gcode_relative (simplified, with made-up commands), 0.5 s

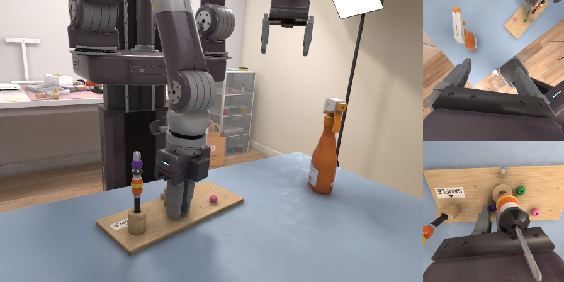R 500 -164 27, -9 -3 -100, -34 94 1, 17. L 372 198 324, 28 -29 -92, -72 -69 0, 94. Base. Camera 971 -428 330, -78 55 -30, 56 83 6

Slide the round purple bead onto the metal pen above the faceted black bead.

T1 G91 G1 X-4.9 Y8.6 Z81.0 A0.0 B0.0 C0.0 S12.7
